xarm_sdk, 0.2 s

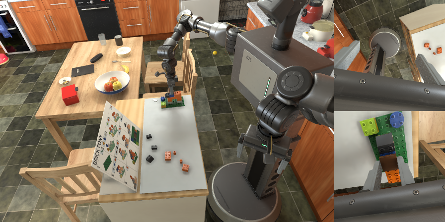R 352 -500 116, 0 0 -100, -26 -97 0, 31. L 350 339 462, 0 0 -100, 64 -77 0, 110. Base. Camera 701 633 1078, -19 -70 -69, -94 33 -8
right.set_servo_cartesian([351.5, -499.7, 115.7, 179.9, -0.1, -14.9])
right.set_gripper_position(238)
left.set_servo_cartesian([350.2, 339.2, 462.4, -180.0, 0.2, 39.6])
left.set_gripper_position(850)
base.move(0.0, 0.0, 0.0)

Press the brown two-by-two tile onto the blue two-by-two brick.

right.set_servo_cartesian([351.7, -499.8, 113.0, 179.9, -0.1, -15.0])
right.set_gripper_position(11)
left.set_servo_cartesian([350.7, 339.2, 462.2, -180.0, 0.2, 39.6])
